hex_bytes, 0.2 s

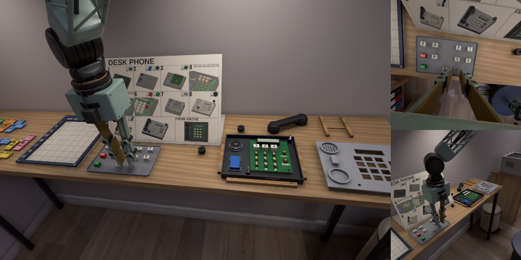R -264 459 493, 2 100 0, 98 -2 -21, 26. Camera 520, -6 61 79, 99 11 0

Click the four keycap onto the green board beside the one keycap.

8007FB814800800800DA2
